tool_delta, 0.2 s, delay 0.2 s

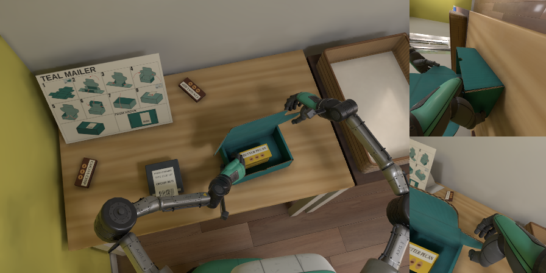R 302 1149 541, -32 94 -12, -31 2 95, 36, tips 15 21 125, 21 73 125, 4 72 125, -12 73 121, -28 75 110. L 87 1280 399, -23 72 65, -95 0 -33, 26, tips 15 -26 124, 21 -67 125, 4 -67 125, -13 -68 122, -28 -70 109. Base. Camera 2121, 0 93 37, 100 0 0

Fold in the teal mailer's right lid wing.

R501500500498499499488t500507499i500495500m500493500r500494500l500494500 L500506502500500500488t500493500i500506500m500507500r500507500l500507500 B500500500
